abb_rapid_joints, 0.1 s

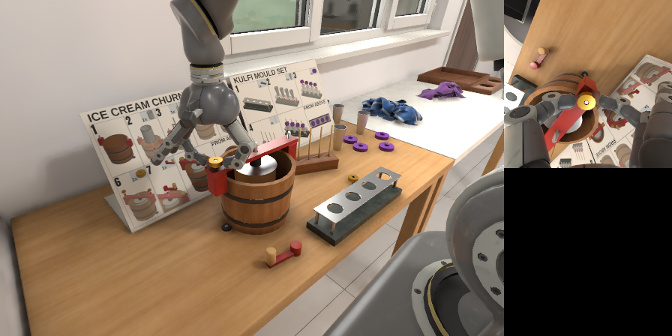R joints 12 22 7 112 -18 53 -47, 548 -49 188, 0 0 -100, 86 51 0, 37, tips 0 -31 157, 30 120 161, 0 28 160, -30 117 163. Torso joints 752. Camera 102 248 503, 63 -57 -52, -67 -74 -1
MoveAbsJ [11.7,22.0,7.0,112.5,-17.7,53.2,-47.4], vmax, fine, tool0;
g_MoveTo 36.6;
Set_thumb [0.0,-31.5,157.2];
Set_index [30.3,120.1,161.1];
Set_middle [0.0,28.4,160.0];
Set_ring [-30.3,116.8,163.1];
Set_torso [752.0];

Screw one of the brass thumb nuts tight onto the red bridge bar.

MoveAbsJ [16.1,22.2,12.2,112.7,-20.5,53.2,-70.6], vmax, fine, tool0;
g_MoveTo 36.5;
Set_thumb [0.0,-31.2,157.4];
Set_index [30.3,124.4,157.0];
Set_middle [0.0,28.5,160.2];
Set_ring [-30.3,123.8,157.0];
